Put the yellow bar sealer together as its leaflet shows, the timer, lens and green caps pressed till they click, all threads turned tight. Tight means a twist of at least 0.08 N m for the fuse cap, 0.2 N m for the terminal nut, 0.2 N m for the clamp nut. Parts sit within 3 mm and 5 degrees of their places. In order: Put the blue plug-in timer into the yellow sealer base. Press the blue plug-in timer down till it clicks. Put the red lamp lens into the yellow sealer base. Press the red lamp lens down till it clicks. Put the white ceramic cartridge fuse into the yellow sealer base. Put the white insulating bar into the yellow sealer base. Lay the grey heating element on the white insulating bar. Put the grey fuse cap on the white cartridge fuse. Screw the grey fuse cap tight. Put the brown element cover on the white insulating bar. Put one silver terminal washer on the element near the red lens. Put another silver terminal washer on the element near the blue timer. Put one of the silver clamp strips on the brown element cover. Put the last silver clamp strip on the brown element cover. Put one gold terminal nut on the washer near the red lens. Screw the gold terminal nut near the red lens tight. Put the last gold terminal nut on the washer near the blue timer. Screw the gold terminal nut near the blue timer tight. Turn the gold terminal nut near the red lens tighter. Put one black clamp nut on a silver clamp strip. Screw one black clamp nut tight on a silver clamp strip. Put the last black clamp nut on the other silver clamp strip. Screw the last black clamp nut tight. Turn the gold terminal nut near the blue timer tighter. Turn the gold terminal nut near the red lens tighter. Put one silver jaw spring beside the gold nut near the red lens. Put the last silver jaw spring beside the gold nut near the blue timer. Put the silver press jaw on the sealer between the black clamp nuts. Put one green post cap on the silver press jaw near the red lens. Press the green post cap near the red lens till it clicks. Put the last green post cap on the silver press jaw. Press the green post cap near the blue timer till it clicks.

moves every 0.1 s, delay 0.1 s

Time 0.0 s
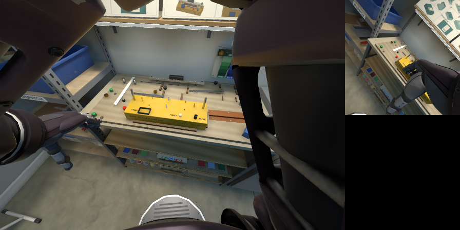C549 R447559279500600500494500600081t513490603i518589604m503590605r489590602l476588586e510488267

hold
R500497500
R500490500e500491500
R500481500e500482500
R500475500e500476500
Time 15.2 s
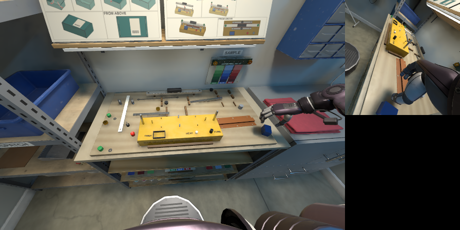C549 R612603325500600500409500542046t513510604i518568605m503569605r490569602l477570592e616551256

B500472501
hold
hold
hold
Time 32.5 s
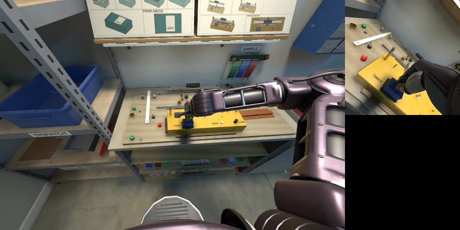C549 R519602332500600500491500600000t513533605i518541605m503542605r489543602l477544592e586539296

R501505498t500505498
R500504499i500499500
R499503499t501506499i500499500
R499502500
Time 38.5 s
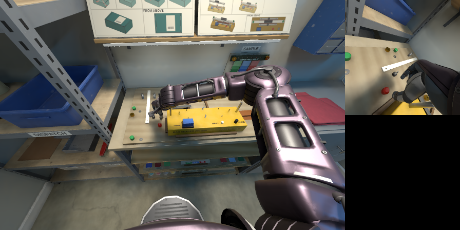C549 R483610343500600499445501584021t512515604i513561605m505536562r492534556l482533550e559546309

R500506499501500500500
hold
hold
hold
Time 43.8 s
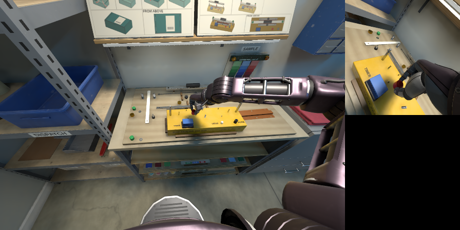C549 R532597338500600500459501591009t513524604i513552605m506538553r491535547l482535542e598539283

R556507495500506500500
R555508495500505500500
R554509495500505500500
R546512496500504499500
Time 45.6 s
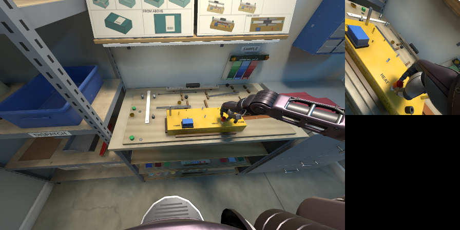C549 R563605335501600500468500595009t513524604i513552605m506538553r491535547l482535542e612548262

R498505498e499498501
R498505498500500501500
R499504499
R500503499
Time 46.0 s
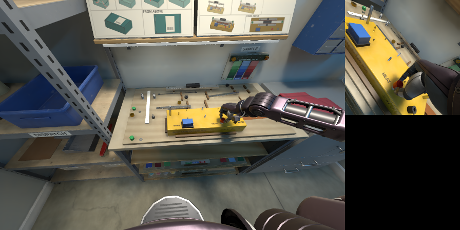C549 R563608335500600500468500595009t513524604i513552605m506538553r491535547l482535542e612548262

R499503500
R499503500
R499503500
R499503499
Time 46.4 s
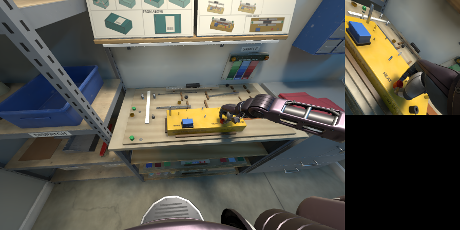C549 R563609335500600500468500595009t513524604i513552605m506538553r491535547l482535542e612548262

R499503499
R499503499
R499503500
R499503500
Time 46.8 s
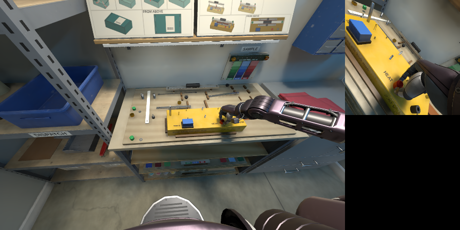C549 R563610335500600500468500595009t513524604i513552606m506538553r491535547l482535542e612549263

R499502500
R499502499
hold
hold
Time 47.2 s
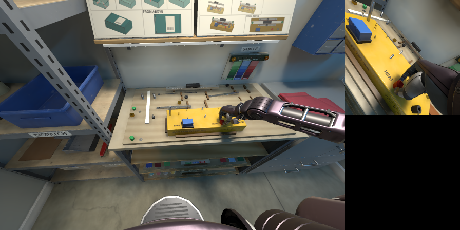C549 R563611335500600500468500595009t513524604i513552605m506538553r491535547l482535542e612549263

hold
Rt501506499i501495499
Rt500499500i500499500
Rt500498500i500502500
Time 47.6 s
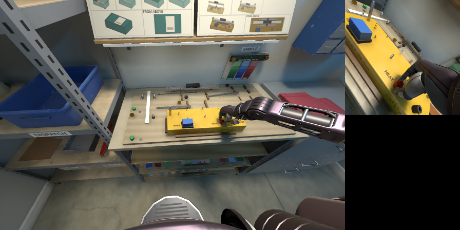C549 R563611335500600500468500595009t513524604i513553606m506538553r491535547l482535542e612549263

Rt500496500i500504500
Rt500493500i500509500m500500502r500500501l500499501
Rt500494500m500499506r500498503l501497503
Rt500498500i499505500m500498506r500499505l500499504
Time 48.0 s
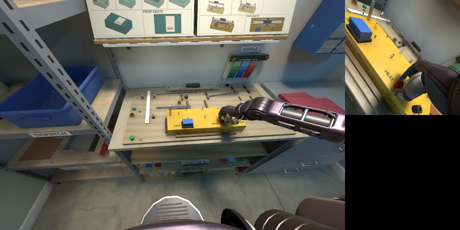C549 R563612335500600500468500595017t513518604i513559606m506538554r491535548l482535543e612549263

R498499500i499501499m500499506l500499503
R498498500t500501500m500500504r500500502l500500504
R499496500m500501503r500500502
R499494499l501500503
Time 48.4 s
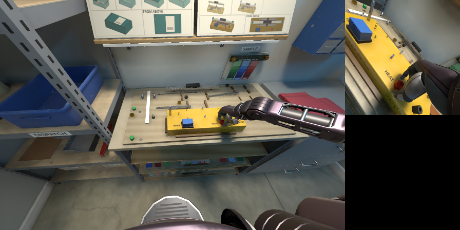C549 R563611335500600500468500595019t513518604i512561605m506536561r491534552l482533548e612549263

R499491499m500500501r500500502
R499488499r500500502
R499486500
R499488500
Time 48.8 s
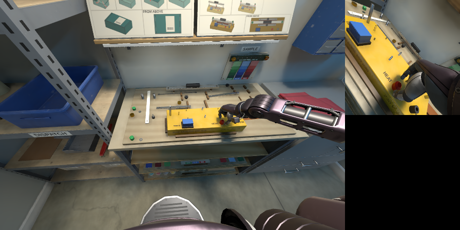C549 R563608335500600500468500595019t513517604i512561605m506537562r491534554l482533550e612548262

Rr500500501
hold
hold
hold
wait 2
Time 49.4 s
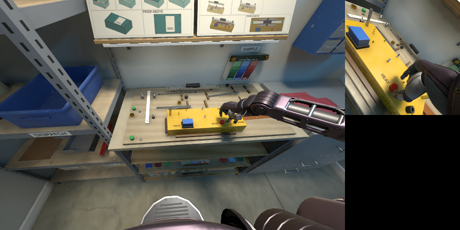C549 R563605335500600500468500595019t513517604i512561605m506537562r492534555l482533550e612548262

hold
Rt500505500i500496500
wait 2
Rt500504500i500496500
Rt500504500i500496500
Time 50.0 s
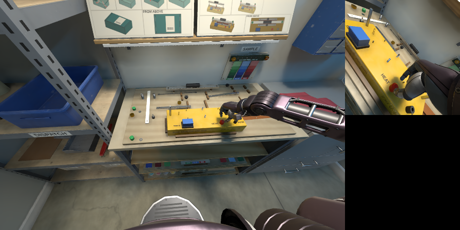C549 R563605335500600500468500595012t513522604i513558605m506536562r492534555l482533550e612548262

hold
Rt499504500i500496500
Rt499504500i500496500
Rt500504500
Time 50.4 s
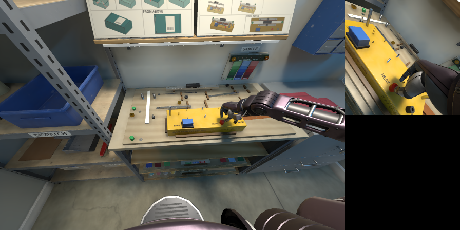C549 R563605335500600500468500595005t512527604i513553605m506536562r492534555l482533550e612548262

Rt500504500i500496500
Rt500504500i500496500
Rt500504500i500496500
Rt500504500i500495500
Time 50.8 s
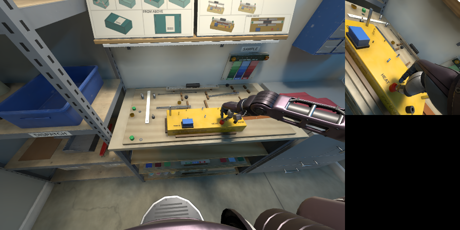C549 R563605335500600500468500595000t512532605i513549605m506536562r492534555l482533550e612548262

Rt500505500i500495500
Ri501495500
Rt500502499i500497499
R499501499t501508497i502492497m500500499r500500499l500500499
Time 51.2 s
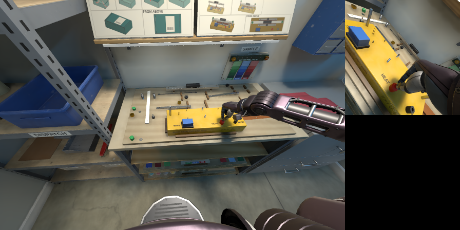C549 R563605335500600500468500595000t512535605i514545606m506536562r492534555l482533550e612548262

R499503499500500499500t501512496i502488496m500500497r500500497l500500498
R499504499t501507498i501495498
R499504499t501505499i500498499m500500497l500500498
R499503499t501503499i500499500m499500500l500500499
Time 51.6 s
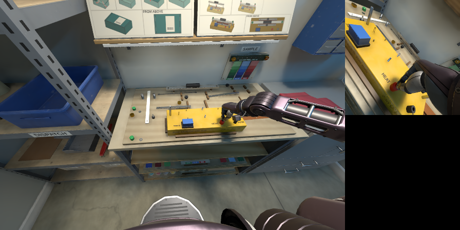C549 R563607335501600500468500595000t512534605i514542605m506537559r492534553l482533548e612548262

R499503499t500503499i500501500m500500502r500500501l500500501
R499503500r500500502
R499503500t501506498i501497499m500500501r500500501
R499504500t501509497i501494498l501500500
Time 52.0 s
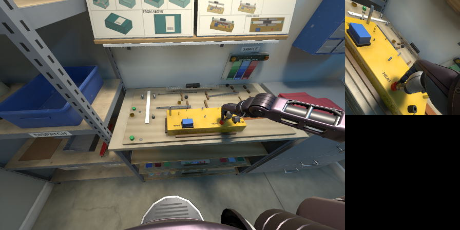C549 R563608335500600500468500595000t512534605i514542605m505536561r492534554l482533549e612548262

R500505500t502515496i502489496m500500498r500501498l501500498
R500506499t501512497i501492497m500500497r500500498
R500507499t501512497i500491497r500500498
R500508500m500500498r500501498l500500498
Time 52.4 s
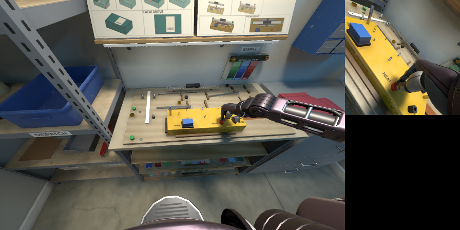C549 R563608335500600501468499595000t511535605i515542605m505537558r492534552l482533547e612548263

R500509500
R501511500
R501512500
R501513500
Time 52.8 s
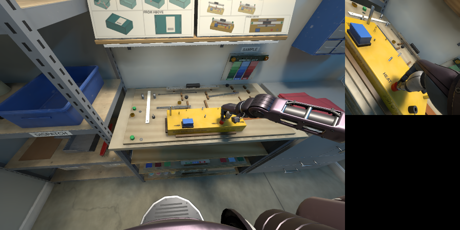C548 R563608336500600501468499595000t510535605i514543605m505537557r492535551l482533545e612549263

R501513500
R500501502499500500500
hold
hold
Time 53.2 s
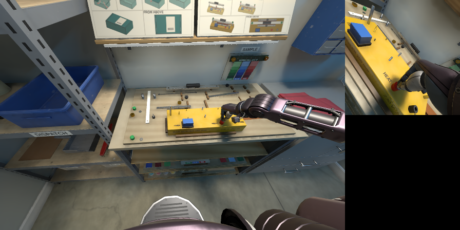C549 R563608335500600500468500595000t511535605i514542605m505537557r492535551l482533545e612548262

R499502500
R499502500
hold
R500501500i501492497
R499498500t502504498i500499499m500500501r500500501l500500501
R497493500t502494499i499508500m500500504r500500502l500500503
R494486501t502489499i499511500m500500505
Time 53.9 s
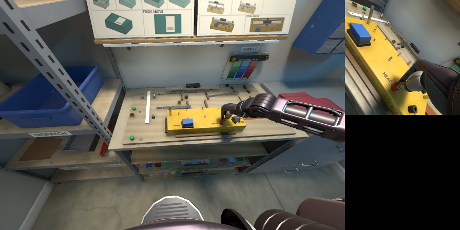C549 R563607335500600500468500595000t511535605i514544606m505537558r492535551l482533546e612548262

R485482503t501489500i499510500r500500502
R471483506r500500502l500500501
R456485510l500500501
R447488513l500500501
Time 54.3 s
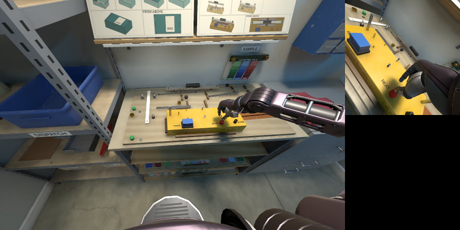C549 R556601337500600500468500595008t512525605i513554605m505537562r492535554l482533548e608545269

R443490514r500499501e469483545
R441491513e463484546
R441491513l501500501
R441491513500501500500r500500501
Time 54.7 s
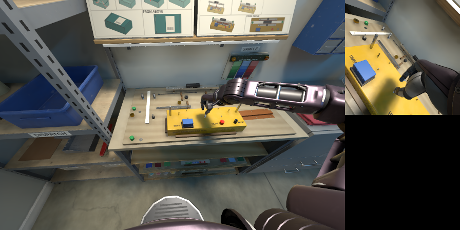C549 R534597342501600500468500595009t512524605i513554605m505537562r492534555l482533549e596539287

R441491513
R441491513500500500500e453492533
R441492513e450490529
R442494513
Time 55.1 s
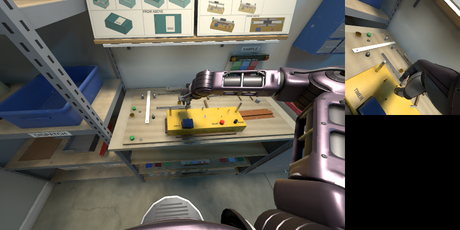C549 R511594348501600499469501595009t512524605i513554605m505537562r492534556l483533550e577536301

R443501512
R446513512
R449525511
R454534510e453522513
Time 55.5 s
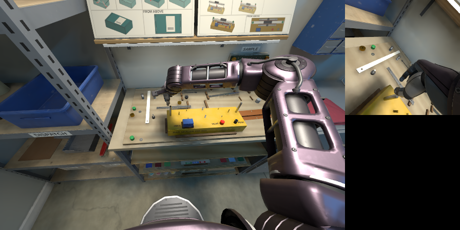C549 R490596354501600499469501595009t512524605i513554605m505537562r492534556l483533550e557539309

R460536508e458524509
R469531506e467521505
R478522504
R490511502
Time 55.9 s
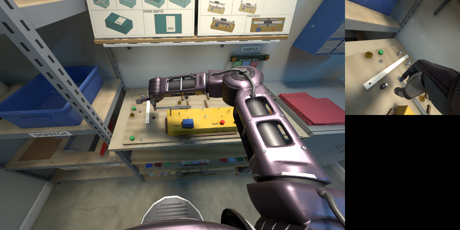C549 R475609357501600499469501595009t512524605i513554605m505537562r492534556l483533550e543547312

hold
hold
hold
R499500499
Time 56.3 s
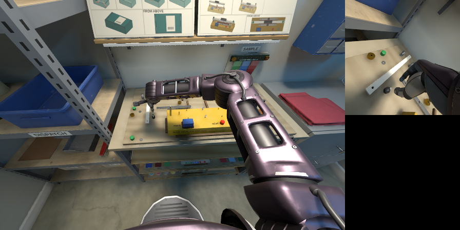C549 R474611358501600500469500595009t512524605i513554605m505537562r492534556l483533550e542548312

hold
hold
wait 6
R500510498
R500521498
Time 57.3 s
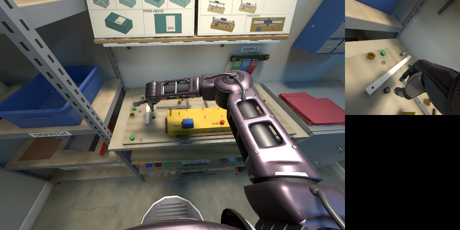C549 R474612358501600500469500595009t512524605i513554605m505537562r492534556l483533550e542548312

R500526498
R500522499500501500500
R500516499
R499511499
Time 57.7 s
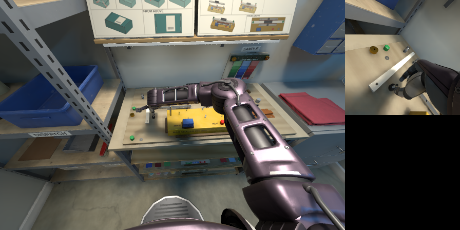C549 R474621357501600499469501595009t512524605i513554605m505537562r492534556l483533550e541554312

R499505499
hold
hold
R499500499501499501500t500506500i500495500
hold
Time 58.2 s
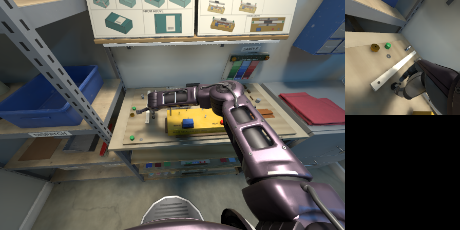C549 R474622357501600500469501595009t512524605i513554605m505537562r492534556l483533550e541556312

R499500499t500506500i500494500
Rt500506500i501494500
Rt500505500i501494500
Rt500506500i501494500
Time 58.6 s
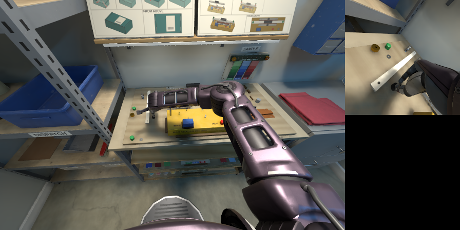C549 R474622357500600500468500595000t512531605i513548606m505537562r492534556l483533550e541556312

Rt501504498i501496498
Rt501508496i501491496m500500498r500500498l500500498
Rt501510496i501491496m500500497
Rt501512496i501493497r500500497
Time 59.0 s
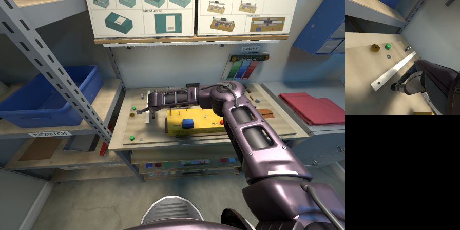C549 R474622357500600500468500595000t512530605i514544606m505537561r492534555l482533549e541556312

Rt501512496i501495497m500500497l500500498
Ri501495497m500500497r500500498
hold
R499498499t502511496i501495497m500500497r500500498l501500498
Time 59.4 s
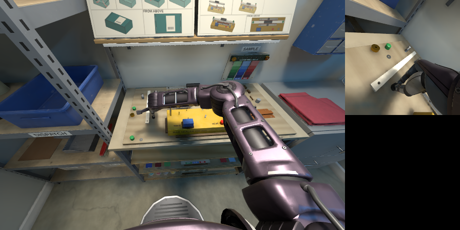C549 R474622357500600500468500595000t512530605i514544606m505537557r492534552l482533547e541556312

R499495499
R499490499e501491500
R500485499i501495497m500500498r500500498l500500498e502486500
R501476499
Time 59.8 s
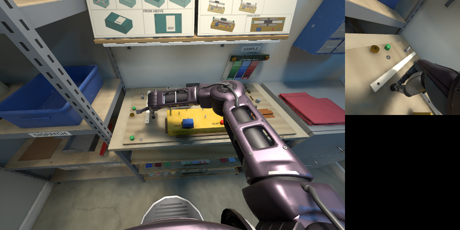C549 R474620357500600500468499595000t512530605i514544606m505537555r492534551l483533545e542553312

R504466498
R512457497i501495497m500501499r500501498l500501499
R523453494
R532454492
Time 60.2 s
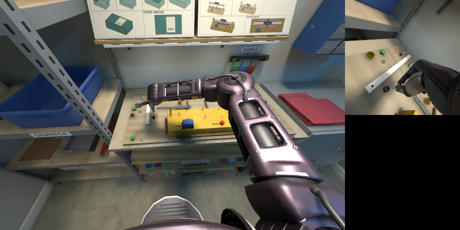C549 R477607357500600501468499595000t512530605i514544606m505537553r492534548l482534544e548545311

R537455490e539470489
R541461490t503512497r499501499l500501499e540473486
R545469489e544480483
R550481488e548489480
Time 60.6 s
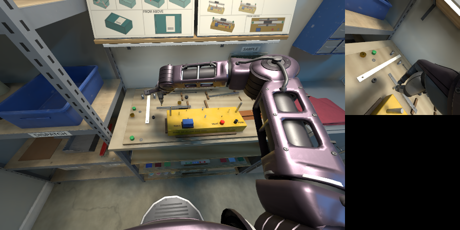C549 R492590353499600501468499595000t513530605i514544606m505538553r492535547l482535543e565534306

R554493487
R556502487
R556505487
R555506486
